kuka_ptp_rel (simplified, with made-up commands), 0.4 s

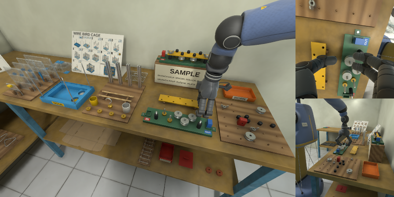R joints 123 24 -120 119 -62 19 -7, 643 -50 71, -1 1 -100, -99 -16 0, 40, tips 0 -32 159, 15 30 160, -15 31 160. Torso joints 581. Camera 135 26 543, 69 27 -67, 36 -93 0

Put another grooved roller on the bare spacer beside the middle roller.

PTP_REL {A1 1.30, A2 7.06, A3 -5.35, A4 -4.33, A5 -1.19, A6 0.74, A7 -11.44}
GRIP(39.5)
